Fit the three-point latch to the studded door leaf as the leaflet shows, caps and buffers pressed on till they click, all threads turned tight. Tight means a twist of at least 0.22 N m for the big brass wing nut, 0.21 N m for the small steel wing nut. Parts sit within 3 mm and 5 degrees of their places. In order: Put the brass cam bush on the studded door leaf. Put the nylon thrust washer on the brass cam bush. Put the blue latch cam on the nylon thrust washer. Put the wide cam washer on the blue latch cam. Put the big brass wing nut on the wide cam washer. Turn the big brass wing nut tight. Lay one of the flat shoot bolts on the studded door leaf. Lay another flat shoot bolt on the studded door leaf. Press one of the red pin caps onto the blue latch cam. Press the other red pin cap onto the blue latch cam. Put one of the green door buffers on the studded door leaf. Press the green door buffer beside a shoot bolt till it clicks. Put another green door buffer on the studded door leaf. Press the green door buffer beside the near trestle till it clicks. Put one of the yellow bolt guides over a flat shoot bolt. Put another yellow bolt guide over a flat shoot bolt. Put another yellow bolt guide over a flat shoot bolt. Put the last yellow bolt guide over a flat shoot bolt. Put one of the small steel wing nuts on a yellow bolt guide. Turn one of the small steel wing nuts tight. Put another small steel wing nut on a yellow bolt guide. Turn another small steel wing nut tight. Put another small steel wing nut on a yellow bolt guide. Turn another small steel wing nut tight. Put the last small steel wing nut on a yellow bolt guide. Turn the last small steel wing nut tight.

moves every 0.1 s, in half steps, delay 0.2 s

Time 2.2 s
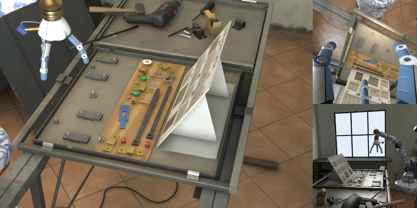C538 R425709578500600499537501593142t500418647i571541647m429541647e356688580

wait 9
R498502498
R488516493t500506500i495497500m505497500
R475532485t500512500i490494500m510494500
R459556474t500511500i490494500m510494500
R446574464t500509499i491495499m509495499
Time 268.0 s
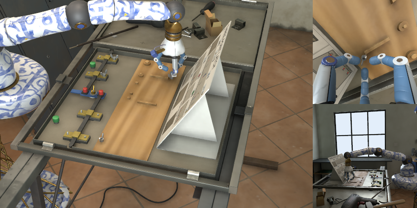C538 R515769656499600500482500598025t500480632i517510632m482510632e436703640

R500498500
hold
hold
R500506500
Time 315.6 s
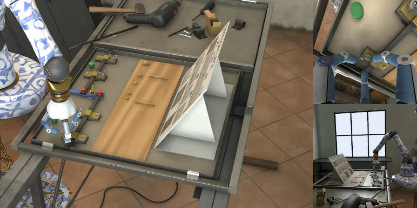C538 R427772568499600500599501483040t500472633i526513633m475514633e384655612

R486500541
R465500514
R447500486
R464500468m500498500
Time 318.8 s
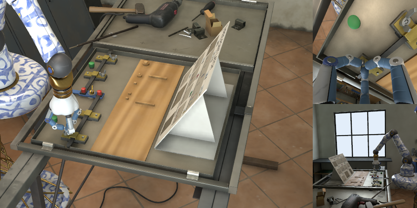C538 R427772574500600500600500490004t500486627i507503622m493503623e384654614

R508500494500600500500t500511496i490495497m511495496
R506500492500614500500t500510497i492496498m509496497
R504502492498618500500t500507498i495498500m506498499
R502504490498618500500t500504499i498499501m503501501
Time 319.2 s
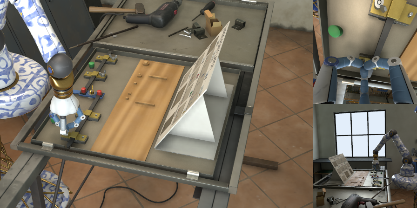C538 R428771573500600500572500431001t500488629i506503625m493501626e387654616

R502504490500614500500t500501500i501500502m500503502
R500504492500602500500t500500501i503501503m498503503
R500504492498584500500t500499501i504502503m497504503
R500504494498552500500t500500501i504502503m496503503
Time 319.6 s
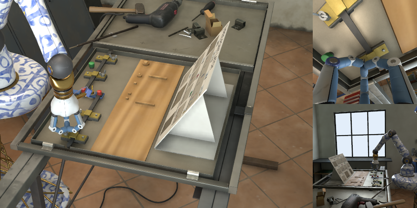C538 R428771572500600500509500400002t500487630i506504627m494502627e390655619

Ri504502503m495502503
Rt500501500i504501503m494502503
Rt500501500i504501503
Ri502501502
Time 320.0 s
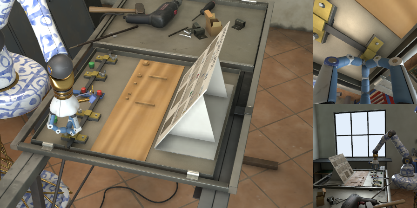C538 R428771571499600500479499402008t500484632i510506629m493506629e392656620

R498504498t500501500m496501503
R498504498500506500500i501501501
R496506496500528500500
R496506494500552498500m498500501
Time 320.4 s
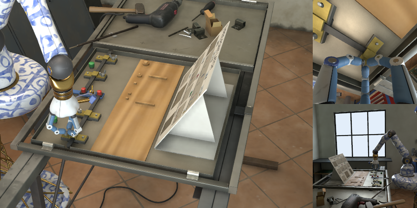C538 R428772571499600500479499402013t500483633i512507632m489508631e392656620

R496506494500558498500t500502499
R496502496502554498500
R496502496502552500500
R496502496502550500500
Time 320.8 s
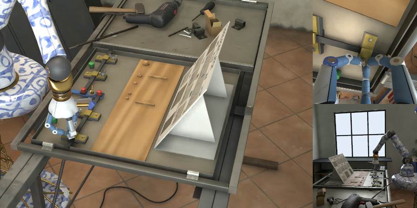C538 R427772571500600500448500414015t500481633i513507632m490510631e394656621

R496502496500550500500
R496502496500548500500
R498502496500538500500
R498502496500526500500
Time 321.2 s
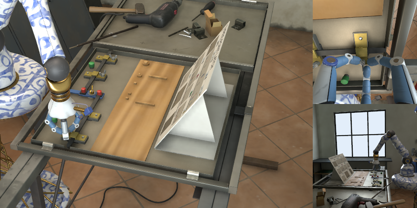C538 R426772571501600501420501440016t500480634i513507632m491511631e395657622

R500502496500520500500
R500500498500500500500
hold
hold
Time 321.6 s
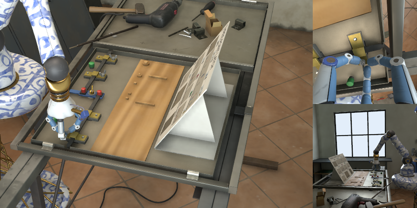C538 R426772571501600501413501451016t500480634i513507632m492511631e396657623

hold
hold
R500500498500496500500m496499501
R502500498500462500500t500502498i502501500m494498501
R506500498500430502500t500498499i506503501m490500502
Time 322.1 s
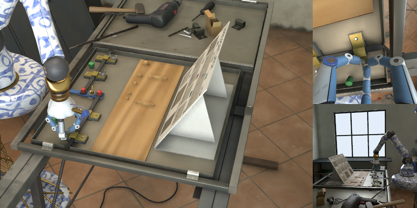C538 R426772571501600501416501446016t500481634i513507632m492511631e395657623

R504496498498430502500t500492500i510506501m488504502
R502488500500450500500t500491501i510506500m489504501
R500478502500474500500t500494500
R502470500i503502500
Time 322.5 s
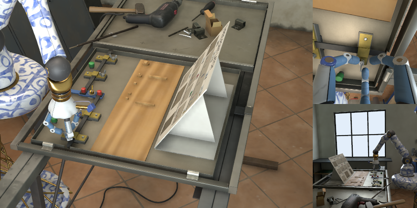C538 R427771570500600501446501416033t500474633i521512633m480513633e393656621

R502458500
R500444500
R500428500
R500422500
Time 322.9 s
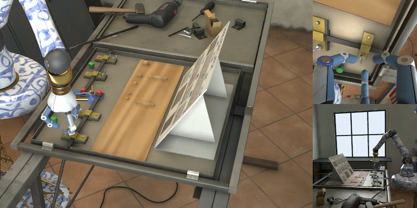C538 R427765570500600500450500414040t500472633i524514633m476514633e391654623

R500426500
R500436498
R500450500
R502464500
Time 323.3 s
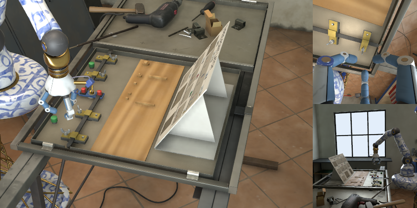C538 R427749570500600500450500414040t500472633i524514633m476514633e383650627

R500482500
hold
hold
hold
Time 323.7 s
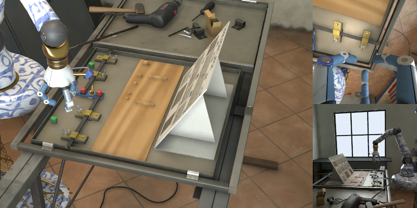C538 R427743570500600501449500414040t500472633i524514633m476514633e380649628

hold
hold
hold
hold
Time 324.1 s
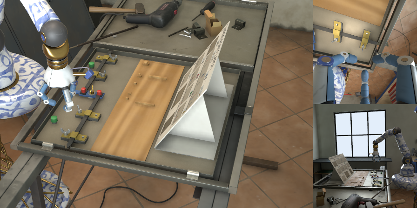C538 R427743570500600501449500414040t500472633i524514633m476514633e381649628

hold
hold
hold
hold
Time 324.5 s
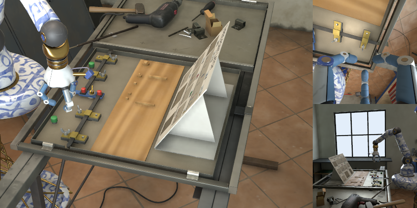C538 R427743570500600501449500414040t500472633i524514633m476514633e381649628

done
